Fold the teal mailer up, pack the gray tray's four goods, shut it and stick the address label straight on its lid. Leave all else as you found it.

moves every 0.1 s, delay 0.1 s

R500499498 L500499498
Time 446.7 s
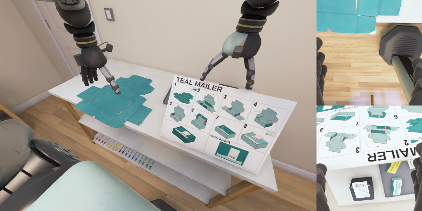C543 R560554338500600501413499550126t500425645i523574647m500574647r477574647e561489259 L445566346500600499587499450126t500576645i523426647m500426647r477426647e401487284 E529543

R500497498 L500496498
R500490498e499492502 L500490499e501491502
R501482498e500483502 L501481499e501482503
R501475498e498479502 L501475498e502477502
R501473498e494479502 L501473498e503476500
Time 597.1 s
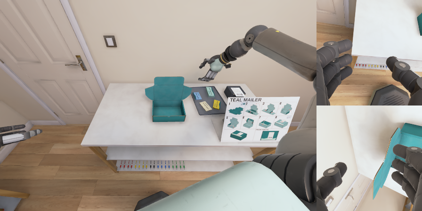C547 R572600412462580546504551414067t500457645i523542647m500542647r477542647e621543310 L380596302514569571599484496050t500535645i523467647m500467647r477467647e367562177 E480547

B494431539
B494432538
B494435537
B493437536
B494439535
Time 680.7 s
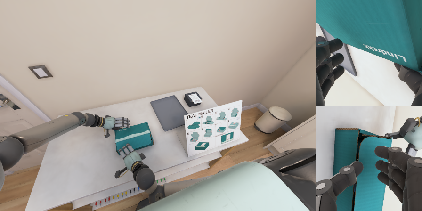C547 R456666311445550567468414539019t500481645i523517647m500518646r477519647e570636267 L441676359569568525429571501075t500547645i523454646m500454647r477454646e391579275 E480547

R501507498t500495500i500505500m500505500r500503500 Lt500501500
R500508502t500498500i500501500m500502500r500501500
R498508506t500495500i500504500m500504500r500504500
R496506510t500498500i500501500m500501500r500502500
R494500516t500495500i500505500m500504500r500505500
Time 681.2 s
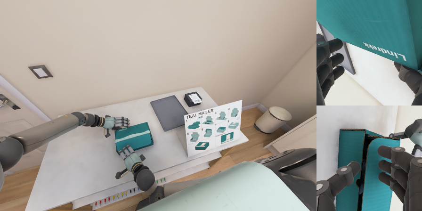C547 R455670314445550567468414539028t500476645i523522647m500522647r477522647e570636268 L441676360568568525429571500076t500547645i523454646m500454647r477454646e391579275 E480547

R493493519t500499500i500502500m500501500r500502500
R495486517t500496500i500505500m500504500r500505500
R497480513t500499500i500501500m500502500r500503500e497497514
R498476509500499500500t500495500i500504500m500505500r500507501
R499474506t500498500i500501500m500502500r500505501
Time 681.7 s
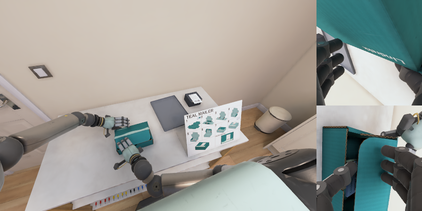C547 R452662322445550567468414539036t500472645i523526647m500526647r477526646e568635274 L441676360568568525429571500077t500548645i523454646m500454647r477454646e391579275 E480547

R499472505t500498500i500502500m500502500
R499474505t500502500i500498500m500498500r500498500
R500478504m500499500r500498500
R500483503t500508498i500496499m500496499r500495499
R500490502t500513496i500494498m500494498r500494498
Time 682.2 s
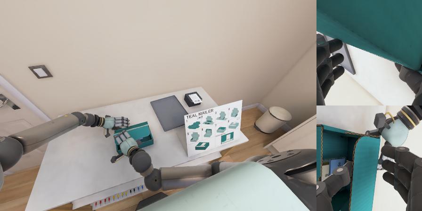C547 R451650324444550566468414539036t500472645i523525647m500526647r477527647e566635276 L441676360568568526429571500077t500548645i523454646m500454647r477454646e391579275 E480547

hold
Rt500497501i500502501m500501501r500500501
Rr500502501
R502499497t500494502i500501501m500501501r500501501
R507501487t500499501i500499500m500501500
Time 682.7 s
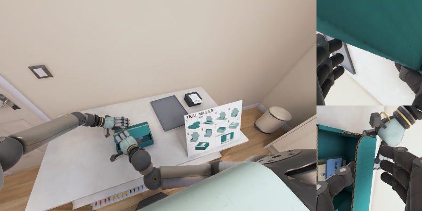C547 R451649324444550566468414539032t500475644i523524647m500524647r477524646e566635276 L441676360568568525429571500077t500548645i523453646m500454647r477454646e391579275 E480547

R511502477501499500500t500505499i500497499m500498499r500498499
R510497479t500510497i500495499m500495499r500495499e506501494
R507492487500499500500t500510497 Li500501501
R503489495t500500501i500499501m500499501r500499501 L501499499
R501489499t500500502i500497501m500497501r500497501
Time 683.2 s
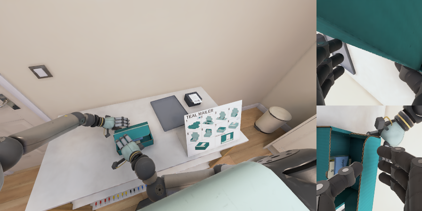C547 R455648317443550565468413538020t500482643i523520646m500520646r477520646e568635273 L441676360568568525429571500076t500548645i523453647m500454647r477454646e391579275 E480547

R497491505t500500502i500497501m500497501r500497501
R494495510t500502501i500495500m500495500r500494500
R491498514t500504501i500495500m500495500r500495500
R491500515t500504500i500495500m500495500r500495500
R495500509t500505500i500496500m500495500r500495500 Li500502500
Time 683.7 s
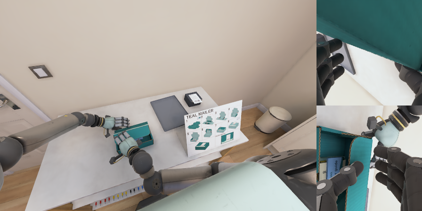C547 R451645323444550566468413538013t500484645i523514647m500515647r477515647e565635277 L441676359568568525429571500076t500548645i523453647m500454647r477454646e391579275 E480547

R499500502t500504498i500498499m500498499r500498499 Li500502499
Rt500501500i500498500m500499500r500499500
Rt500502500i500498500m500499500r500499500
R501500498t500506498i500496499m500496499r500496499
R502506496t500500501i500499500m500499500r500499500 L501499497502500500500
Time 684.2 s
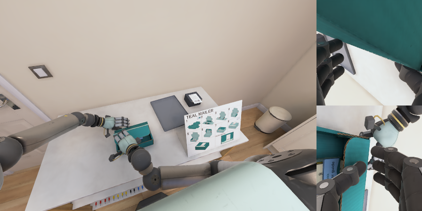C547 R451646324443550566468413538006t500488644i523511646m500511646r477512646e564634277 L441676359568568526429571500076t500548645i523454646m500454647r477454646e391579275 E480547

R503514494t500499501i500501500 L502499496503500501500
R504519493500499500500
R504521493 L501499497
R504522493e507499499 Li500500501
R503523493
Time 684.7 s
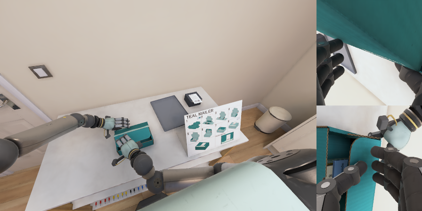C547 R452656321443550565467413538005t500488645i523511646m500511646r477511646e569635275 L441676359568568527429570502076t500548645i523455646m500454647r477454646e389579274 E480547

R501523496 Li500499500
R500523499
R498517506
R496511512t500498500
R497506511t500499500
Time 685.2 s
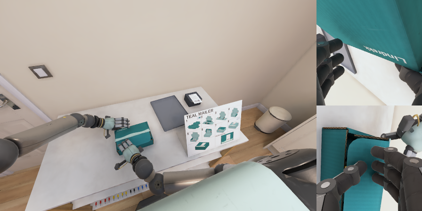C547 R452666322443550565467413538006t500487645i523511646m500511646r477508644e569635274 L441676359568568528429570502077t500549645i523454646m500454647r477454646e389579274 E480547

Rr500504503
R499500503r500506504 Lt500498500
Rr500507504
Rr500509505
Rr500510505 L502500497500500500500t500497500
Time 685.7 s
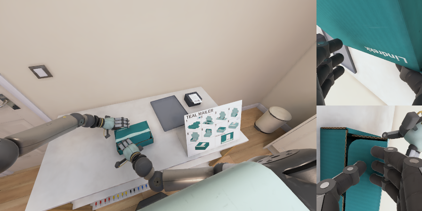C547 R452667323443550565467413538007t500487645i523511646m500511646r477506644e569635275 L440676359568568528428570503078t500549645i523454646m500454647r477454646e389579274 E480547

R498500504r500511505 L503501495503502501500
R497501506r500511505 L503501493506504503500
Rr500512505 L503501494505502502500t500497500
Rr500513505
Rr500514505 Lt500496500
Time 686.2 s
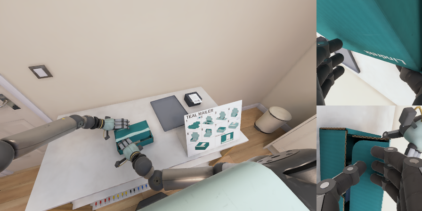C547 R451668324443550565467413538007t500487645i523511646m500511646r477507645e569635275 L440676358566568530426567511077t500549645i523454646m500454647r477454646e387579272 E480547

hold
Rr500514505
Rr500514505
Rr500514505 Lt500496501
Rr500513505
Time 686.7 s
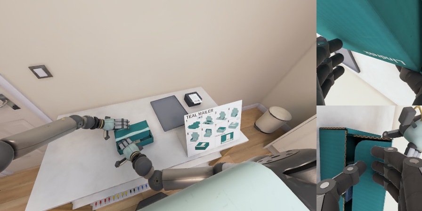C547 R451668324443550566467413538007t500487645i523511646m500511646r477512647e569635275 L440676358566568530426567511077t500549645i523454646m500454647r477454646e387579272 E480547

hold
Lt500495500
Rr500508503
R499498502r500507502
Rr500506502
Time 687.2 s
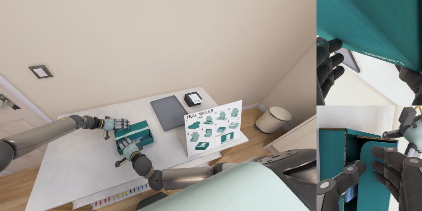C547 R451668324443550565467413538007t500487645i523511646m500511646r477515648e569634275 L440676358566568530426567510076t500548645i523453646m500454647r477454646e387579272 E480547

R499499502r500505502 L504500496500500500500
R500503501r500504502 L504501494502502501500
R500507499 L504502493505505502500i500501501
R500509499r500504501 L504502492507506503500
R500510500r500504501 L503503492507507504500
R500510500r500504501 L503503492506507504500
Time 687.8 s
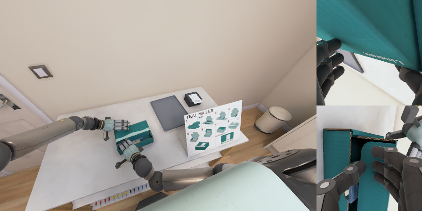C547 R451671323443550565467413538007t500487645i523511646m500511646r477512647e569635274 L440676357566568532425563521076t500548645i523452647m500454647r477454646e385578271 E480547

R501510500e500499503 L502503493506507503500i500504500
R501509499e500499503 L501504493506508503500
R501508500 L500504493506507504500t500497500i500505500
R500504501r500507503 L501503495504504503500i500506500
R500500502r500508503
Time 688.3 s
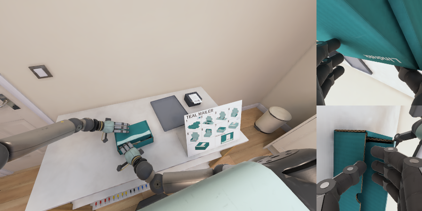C547 R452677322443550565467413538007t500487645i523511646m500511646r477510646e569635273 L440677355566568531426555537075t500547645i523451647m500454647r477454646e385577271 E480547

Lt500498500i500507500
Rr500509503
R501497502r500510503 L500502496500501501500t500499500i500508500
R505495496 L500503497502503502500
R510491489 L500504497505505503500i500509499
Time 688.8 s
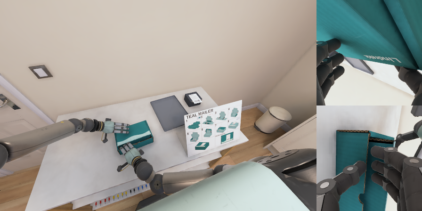C547 R452677321443550565467414538007t500487645i523511646m500511646r477509646e570635273 L440677355566568531426555538075t500547645i523451647m500454647r477454646e385577271 E480547

R515485487r500510503 L501504497506506504500
R519481487r500501500 L501503498506507504500i500508500
R522480488r500495498 L502503499506507504500t500501500i500507500
R521482489r500493498 L502503499507506504500
R512488493 L500503497508508504500t500502500e503498503
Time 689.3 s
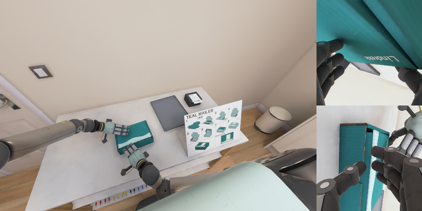C547 R461669315443550565467414538007t500487645i523511646m500511646r477515648e579633270 L441679355566568530428547552075t500546645i523455646m500454647r477454646e386577272 E480547

R504495497 L498504495509509505500i500505500
L498504496507507504500t500501500i500504500
R500500500 Li500503501
hold
Li500504501
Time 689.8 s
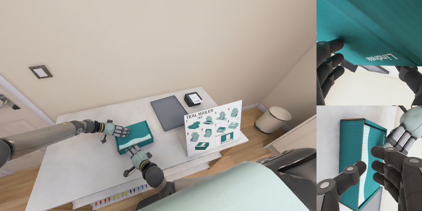C547 R463667314443550565467413538007t500487645i523511646m500511646r477512647e580633269 L441679354567568531432538563076t500548645i523455647m500454647r477454646e386576273 E480547

R502498500t500498500i500502500m500502500r500502500 L499500497r500501500
R512492506500499500500m500503500e514493512 L498483500501501503500
R524486513500498500500m500502500e528485519 L497466503501502506500t500499500m500501500r500502500
R529482516500498501500t500496500i500504500m500504500r500504500e535479520 L497465504501505511500t500498500i500501500
R531481517500498501500t500498500i500502500m500502500r500502500 L497477501500508515500t500493500i500502499m500503500r500504500e503472508
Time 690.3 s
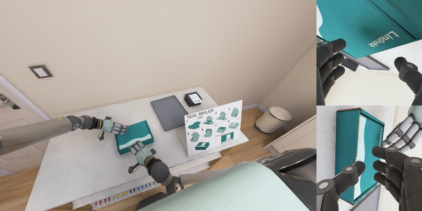C547 R472662319441550564467413537011t500484645i523514646m500514646r477514647e591627275 L439669355561574529432531566075t500547645i523458647m500454647r477455646e384565273 E480547

R529483516499497500500t500495500i500505500m500505500r500504500 L497485500500508517500t500498500i500501499r500503500e506481509
R528483516499497500500t500499500i500501500m500502500r500501500 L496487499500508517500t500495500i500502500m500505500r500505500e508482510
R526484515499498500500t500496500i500504500m500504500r500504500 L496487499501509517500t500496500i500502500m500505500r500505500
R524485514498499500500t500499500i500501500m500501500r500502500 L496488499501508518500t500495500i500504500m500505500r500505500
R521486513497500500500t500495500i500505500m500504500r500505500 L497488499500508518500t500495500i500504500m500505500r500505500e515482514
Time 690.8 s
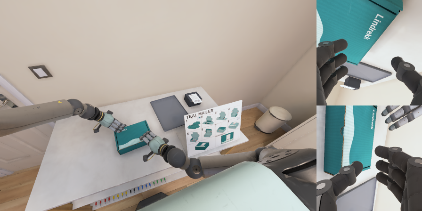C547 R486653327439551560465414538020t500480645i523518647m500518646r477518647e608611284 L436663355539589522436509577063t500541645i523461647m500460647r477461646e388553278 E480547

R518487513496500500500t500499500i500501500m500501500r500501500 L496488499500508517500t500495500i500505500m500505500r500505500e513488511
R515490512495500500500t500496500i500504500m500504500r500504500 L496487499500508517500t500495500i500504500m500505500r500505500e517485512
R513490512494501499500t500499500i500501500m500501500r500501500 L496488499500508518500t500498500i500501500m500501500r500501500e521482514
R511491510493502499500t500495500i500504500m500505500r500504500 L496488499500508518500t500493499i500504500m500504500r500504500
R509493509492502499500t500499500i500501500m500501500r500501500 L496489498500508518500t500497500i500503500r500503500
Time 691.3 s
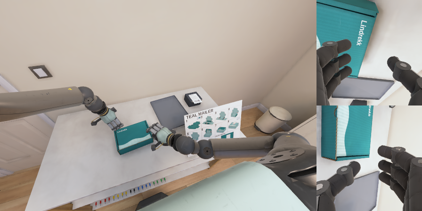C547 R494647334440557556466419547027t500477645i523522647m500522646r477522647e616597291 L433657355511598519450489586053t500536645i523466647m500465647r477466646e396544284 E480547

R507494508492502499500t500496500i500504500m500504500r500504500 L496488498501508517500t500495500i500505500m500505500r500505500e520491511
R508493509492502499500t500499500i500501500m500501500r500501500 L496489498500507516500t500496500i500505500m500505500r500505500e518495509
R507494509491503499500t500496500i500504500m500504500r500504500 L496493499500504510500i500502500m500502500r500502500
R507494508492503499500t500493500i500507500m500507500r500507500 Lt500491498i500505499m500505499r500504499
R504496505495502499500t500490500i500510500m500510500r500510500 Lt500499500i500501500m500501500r500501500
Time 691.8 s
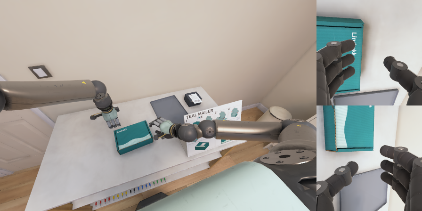C547 R498644340444566550468427560036t500473645i523526647m500527647r477526647e617588297 L431653355491598519462479590041t500530645i523471647m500471647r477471646e403540287 E480547

L500500498t500495499i500503499m500504499r500503499
Lt500502501i500499500m500501500r500500501
R500499498
hold
Lm500499500
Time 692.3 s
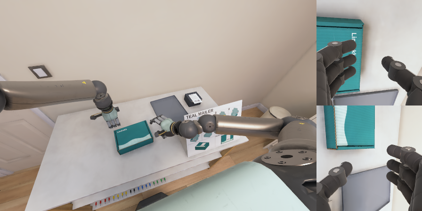C547 R499644340444567549468428562052t500465645i523534647m500534646r477534647e617587298 L431653355492598519462479590038t500529645i523472646m500473646r477472647e403540288 E480547

hold
R498500498
hold
hold
hold
B500498504
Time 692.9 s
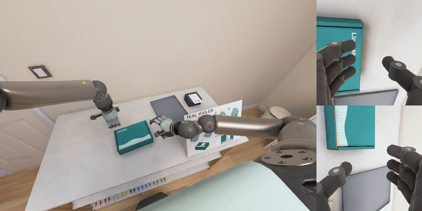C547 R499644340444567549468428562052t500465645i523534647m500534646r477534647e617587298 L431653355492598519462479590039t500529645i523472646m500472646r477472647e403540288 E480547

R499499499 B499491516
B497481532
B496472548
B496466559
B497461566
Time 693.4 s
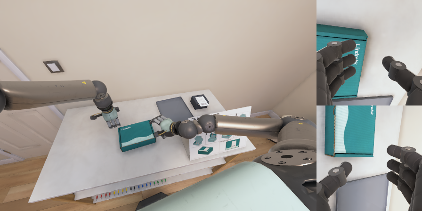C547 R499644340444567549468428561052t500465645i523534647m500534646r477534647e617587295 L431653355492598519462479590039t500529645i523472646m500472646r477472647e403540290 E480547

B496460566
B496463564
B497467558
B498474546
B498482532
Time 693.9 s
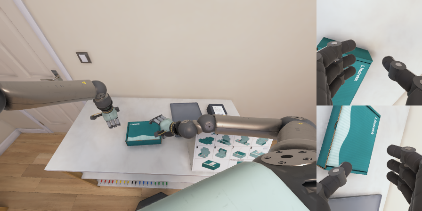C547 R498644340444567549468428562052t500465645i523534647m500534646r477534647e616588298 L431653355492598519462479590039t500529645i523472646m500472646r477472647e402540287 E480547

B499492515
hold
hold
hold
hold
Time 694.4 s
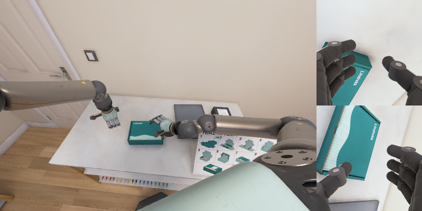C547 R498644340444567549468428561052t500465645i523534647m500534646r477534647e617588298 L431653355492598519462479590039t500529645i523472646m500472646r477472647e404540288 E480547

hold
hold
hold
hold
hold
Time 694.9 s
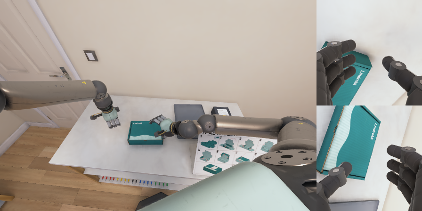C547 R498644340444567549468428562052t500465645i523534647m500534646r477534647e617587298 L431653355492598519462479590039t500529645i523472646m500472646r477472647e403540288 E480547

R518500511499503497500
R538501523497506495500
R546501528496506494500
R545501527496506494500
R544501527496507493500
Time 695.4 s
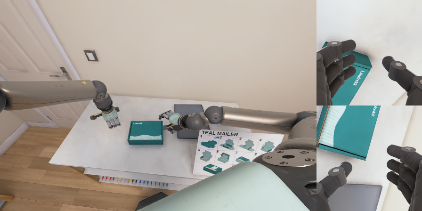C547 R517645351454574550468434568052t500465645i523534647m500534646r477534647e623576296 L431653355492598519462479590039t500529645i523472646m500472646r477472647e403540287 E480547

R544500527497507493500
R544500527497507493500
R544501527496507494500
R545502526496507494500
R547502524497507494500
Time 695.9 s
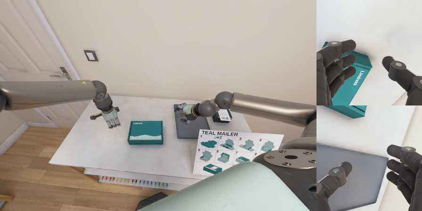C547 R542646367470582549470443576052t500465645i523534647m500534646r477534647e627567294 L431653355492598519462479590039t500529645i523472646m500472646r477472647e403540287 E480547

R548502521497508495500
R548503517497509496500
R550504514496509496500
R550504512497509497500
R550504509497510498500
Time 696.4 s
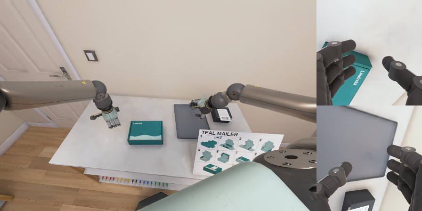C547 R569648376484586548479450584052t500465645i523534647m500534646r477534647e630561290 L431653355492598519462479590039t500529645i523472646m500472646r477472647e403540287 E480547

R552506506497510498500
R551506504497510498500
R551506503497511498500
R552506503498511498500
R552506503498510498500
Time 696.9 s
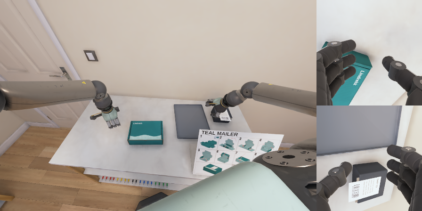C547 R598652379495589545495455589052t500465645i523534647m500534646r477534647e632555286 L431653355492598519462479590039t500529645i523472646m500472646r477472647e403540287 E480547

R552506503497510499500
R550508503497510499500
R545517500498508499500
R535526497499506499500
R525532495
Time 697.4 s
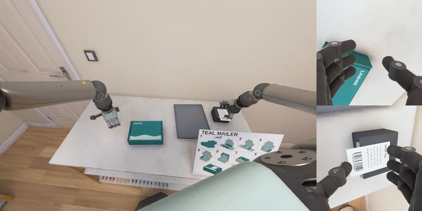C547 R624660380503591541509459591052t500465645i523534647m500534646r477534647e632556286 L431653355492598519462479590039t500529645i523472646m500472646r477472647e403540287 E480547

R517534493
R509521495
R502506497
hold
R499498498
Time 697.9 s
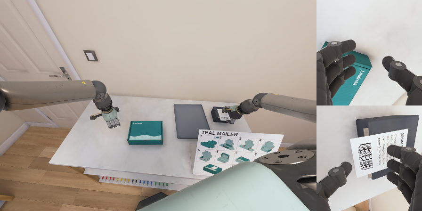C547 R629670379504591541509459591052t500465645i523534647m500534646r477534647e631561287 L431653355492598519462479590039t500529645i523472646m500472646r477472647e403540287 E480547

hold
hold
R499509498
R498519498501501500500
R499518502503501500500
R500510508506501499500
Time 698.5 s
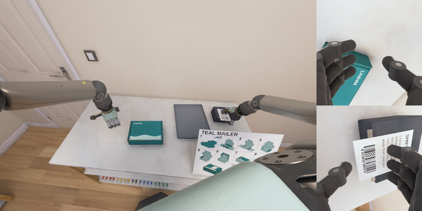C547 R629676379504591541510458590052t500465645i523534647m500534646r477534647e630565288 L431653355492598519462479590039t500529645i523472646m500472646r477472647e403540287 E480547

R500504512507500499500
R501500512506500499500t500502500i500498500m500498500r500498500
R500497506504500499500t500503499i500499500m500499500r500498499
R499497499t500506499i500497500m500497500r500496499
R499497496t500503500r500497500
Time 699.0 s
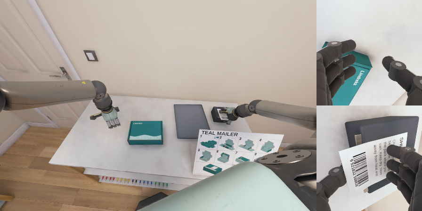C547 R629677384506587550509450586049t500466645i523533647m500533647r477533647e630567288 L431653355492598519462479590039t500529645i523472646m500472646r477472647e403540287 E480547

R499497495t500504500i500495500m500495500r500495500
R499497495t500503500i500495500m500495500
R500497495t500504500i500495500m500495500r500495500
R500497496t500504500i500495500m500495500r500495500
R499497496t500501500i500499500m500499500r500499500
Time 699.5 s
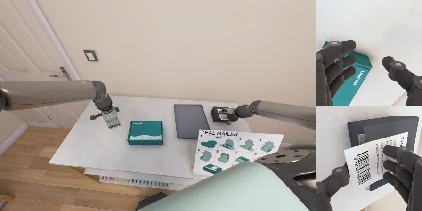C547 R629676382506587550509450586038t500471645i523527647m500527647r477527647e630565288 L431653355492598519462479590039t500529645i523472646m500472646r477472647e403540287 E480547

R499497496t500505499i500497499m500498499r500498499
R499497496t500502500i500497500m500498500r500498500
R499497496t500504500i500495500m500495500r500496500
R499497496t500503501m500495501
R500496496t500504500i500495500r500496500
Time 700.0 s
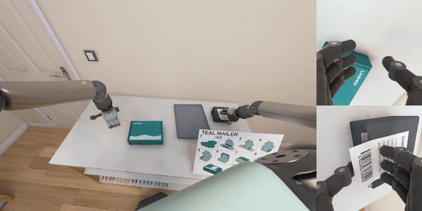C547 R629676381506587550509450586030t500475644i523522647m500523646r477523646e631563287 L431653355492598519462479590039t500529645i523472646m500472646r477472647e403540287 E480547

R499496497t500505500i500495500m500495500r500496500
R499496497t500505500i500495500m500494500r500496500
R499496496t500506500i500495500m500494500r500495500
R499496496i500495500m500495500r500496500
R499496497t500504500i500495500m500494500r500496500
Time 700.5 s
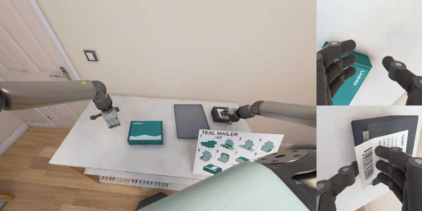C547 R629674380506587550509450586016t500482645i523516647m500516647r477517646e632561286 L431653355492598519462479590039t500529645i523472646m500472646r477472647e403540287 E480547

R499496497t500504500i500495500m500494500r500496500
R500497496t500504500i500495500m500494500r500496500
R500498497t500504500i500495500m500494500r500496500
Rt500504500i500495500m500494500r500496500
R499498499t500504500i500495500r500495500
